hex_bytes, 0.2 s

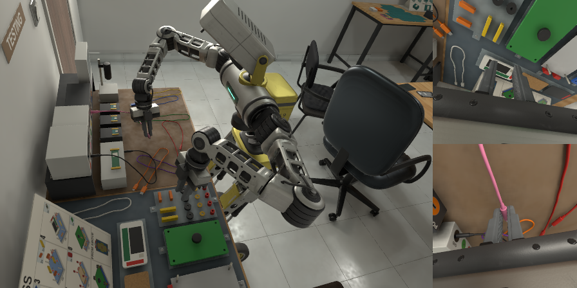R -163 862 924, 16 95 -27, 87 -1 49, 10. L 8 717 525, -22 97 -14, 54 0 -84, 26. Base. Camera 902, 11 69 72, 99 -15 0

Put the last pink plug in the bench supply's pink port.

7C17FB73E71F808542FFF800800800800800800C2C800800800
